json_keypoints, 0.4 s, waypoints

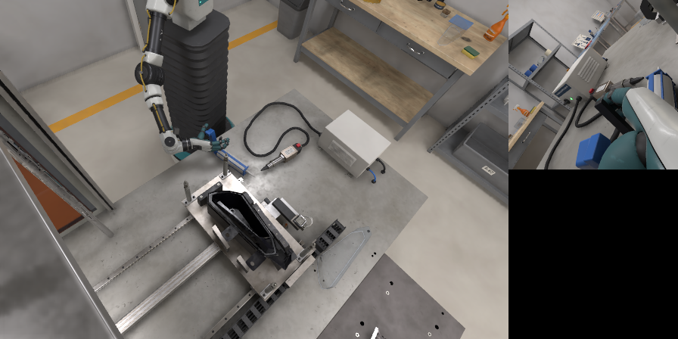R 399 -377 130, 11 99 -5, 99 -11 0, 96, tips 15 -19 119, 21 113 120, 4 113 121, -13 114 118, -28 110 98. Base. Camera 865 -1038 1182, -18 48 -86, 85 51 11
{"arm": {"points": [385.7, -496.3, 135.3, 341.2, -370.8, 130.0, 456.5, -383.6, 129.8], "thumb": [14.8, -19.0, 119.3], "index": [21.1, 112.7, 120.2], "middle": [3.5, 113.0, 120.9], "ring": [-12.9, 113.9, 117.6], "little": [-27.8, 110.4, 98.0]}, "base": [0.0, 0.0, 0.000]}

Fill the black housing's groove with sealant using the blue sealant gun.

{"arm": {"points": [386.0, -498.8, 134.7, 341.5, -373.7, 131.0, 454.8, -385.2, 130.8], "thumb": [14.8, -6.6, 124.4], "index": [21.1, 100.6, 125.3], "middle": [3.5, 101.9, 124.9], "ring": [-12.9, 101.9, 121.6], "little": [-27.8, 96.4, 106.0]}, "base": [0.0, -0.1, 0.000]}
